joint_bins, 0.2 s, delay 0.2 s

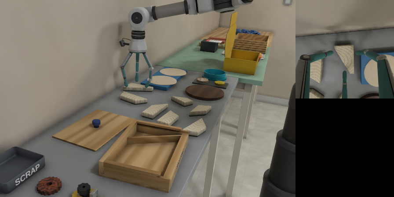R joints 71 36 -84 50 -99 76 -42, 666 -285 38, 0 0 -100, -55 -84 0, 88, tips 0 -51 200, 44 25 200, -44 25 200. Torso joints 483. Base. Camera 97 818 463, 39 -84 -37, -90 -43 4

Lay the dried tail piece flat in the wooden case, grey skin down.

126 126 128 124 128 126 127 128 128 128 128 128 128 128 128 128 128 128 128 128 128
